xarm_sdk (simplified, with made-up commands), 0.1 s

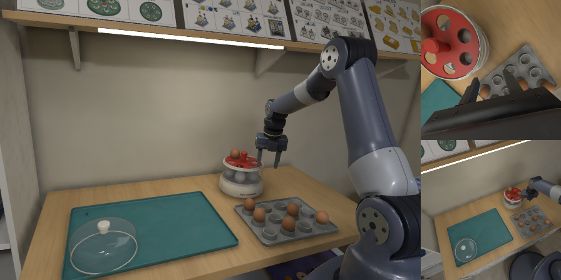R 555 -218 164, 11 -9 -99, -66 -76 0, 55. Base. Camera -58 563 540, 75 -60 -29, -61 -79 7
arm.set_servo_cartesian([554.6, -218.1, 163.7, -179.8, -8.2, -41.0])
arm.set_gripper_position(422)
base.move(0.0, 0.0, 0.0)

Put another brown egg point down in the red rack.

arm.set_servo_cartesian([503.0, -219.2, 145.2, -180.2, -6.6, -38.9])
